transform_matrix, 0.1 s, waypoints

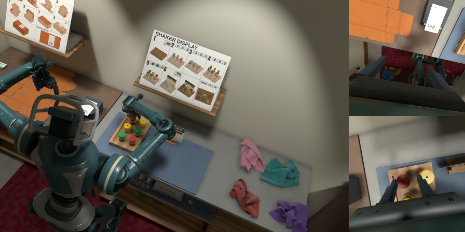R 544 -53 127, 36 3 -93, 6 -100 0, 52. L 332 361 302, 0 0 -100, 0 -100 0, 110. Base. Camera -507 -572 1566, 62 16 -77, 39 -91 12
right matrix: 0.930 0.063 0.362 0.544 0.058 -0.998 0.025 -0.053 0.363 -0.003 -0.932 0.127; gripper: 0.052
left matrix: 1.000 0.001 0.000 0.332 0.001 -1.000 -0.001 0.361 0.000 0.001 -1.000 0.302; gripper: 0.110
base: 0.000 0.000 0.000

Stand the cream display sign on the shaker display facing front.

right matrix: 0.886 -0.149 0.439 0.545 -0.135 -0.989 -0.063 -0.066 0.443 -0.003 -0.896 0.132
left matrix: 1.000 0.001 0.000 0.332 0.001 -1.000 -0.001 0.360 0.000 0.001 -1.000 0.302
